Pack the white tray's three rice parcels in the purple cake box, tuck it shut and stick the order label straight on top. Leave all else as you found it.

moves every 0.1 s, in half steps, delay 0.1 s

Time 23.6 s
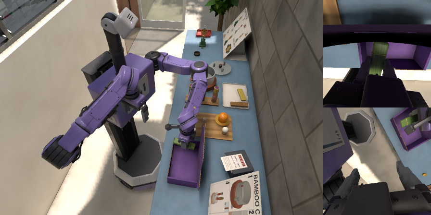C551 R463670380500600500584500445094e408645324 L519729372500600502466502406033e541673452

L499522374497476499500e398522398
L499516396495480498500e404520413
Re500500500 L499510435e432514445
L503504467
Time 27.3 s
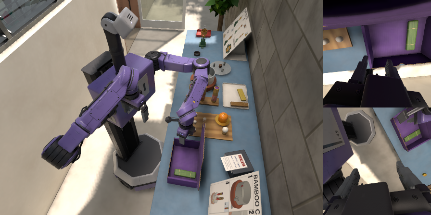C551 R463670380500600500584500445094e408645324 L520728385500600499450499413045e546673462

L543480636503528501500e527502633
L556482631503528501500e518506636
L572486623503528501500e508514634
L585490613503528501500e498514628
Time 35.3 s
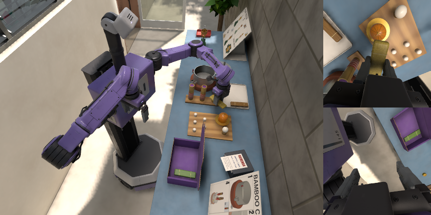C551 R463671380500600500584500445094e408645324 L572724441500600500420500441033e546681520

L375494424501472502500e520482444
L375496424501472502500e521482437
L379498422499472503500e521486428
L381500421498472501500e518480414
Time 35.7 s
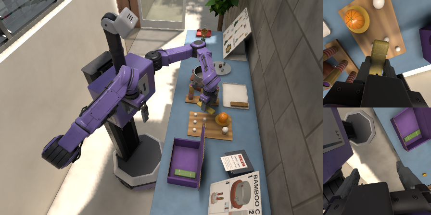C551 R463671380500600500584500445094e408645324 L551723429500600501430501429033e549677512

L389502414498472501500e514480399
L396506406500470500500e511480388
L410510394498470501500e503482378
L422514383498470501500e494484370
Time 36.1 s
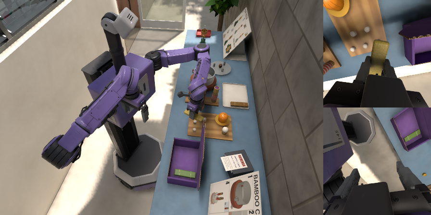C551 R463670380500600500584500445094e408645324 L533724415500600501442501418033e552674496

L441518373498470501500e484494364
L459520368497470499500e475500368
L475526364497470499500e466508373
L488528362497472499500e457510376
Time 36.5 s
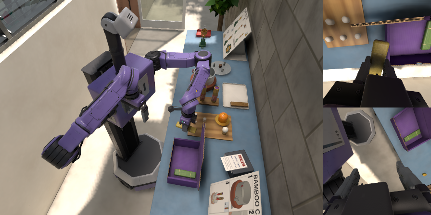C551 R463670380500600500584500445094e408645324 L522726396500600501457501410033e550672474

L497528361497472499500e449516382
L500528364497474499500e440522383
L501524379497476499500e439524399
L500520402497480499500
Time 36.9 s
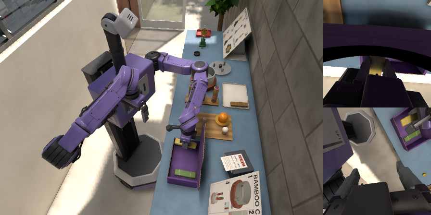C551 R463671380500600500584500445094e408645324 L521731373500600501472501404033e542674454

L501514438
hold
hold
hold
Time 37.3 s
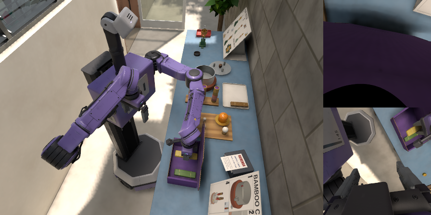C551 R463671379500600500584500445094e408645324 L521734361500600501481501402033e534677443

hold
hold
L502522499
L504550498
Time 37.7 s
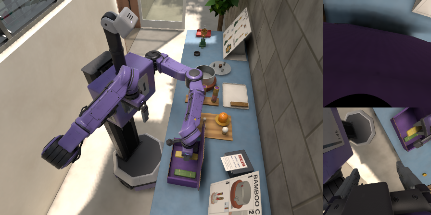C551 R463671380500600500584500445094e408645324 L521734360500600500481500402033e534677443

L506582499e498544496
L508600498e496558497
L509598500e496558502
L509584500
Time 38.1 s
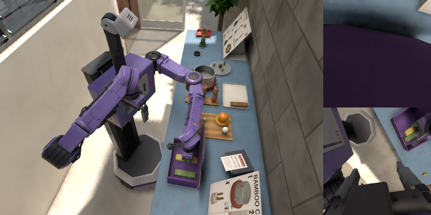C551 R463671380500600500584500445094e408646324 L522745360500600501481501402033e534682443

L505568502
L504554500
L502534499
L500516500498502501512
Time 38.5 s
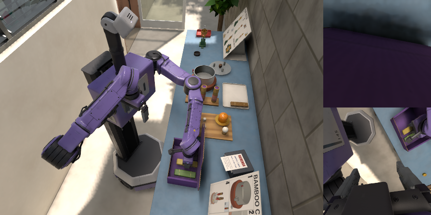C551 R463671380500600500584500445094e408645324 L523757360500600501481500402033e533689442

hold
hold
L500500500500500500500
hold
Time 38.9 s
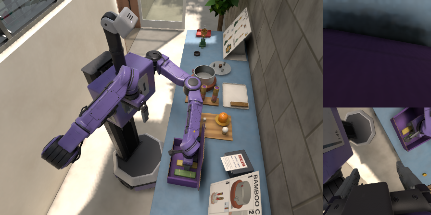C551 R463671380500600500584500445094e408645324 L523759360500600500480500402045e533690442

hold
hold
hold
L501474502
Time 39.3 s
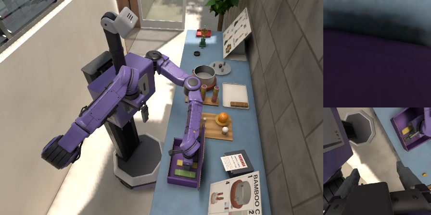C551 R463671380500600500584500445094e408645324 L523760360500600500480500402045e533690442

L500448500e508476507
L496412502e511458503
L490390507e513448507
Re500500500 L489384531e527438529
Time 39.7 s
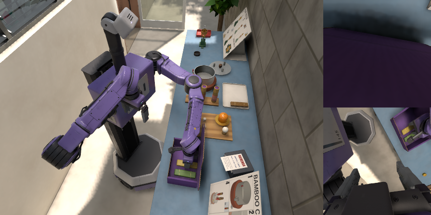C551 R463671380500600500584500445094e408645324 L523751360500600500480500402045e534687443

L492394561500498500500e542438553
L499420596e557446585
L508444621e562454608
L511462637e558468618
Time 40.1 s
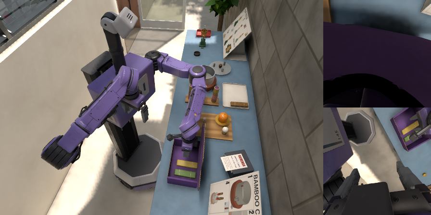C551 R463671380500600500584500445094e408645324 L522734370500600499481499402045e540677450

L515468639e551476625
L522472640e541482628
L530474638503498501500e530484629
L545476632e520488632
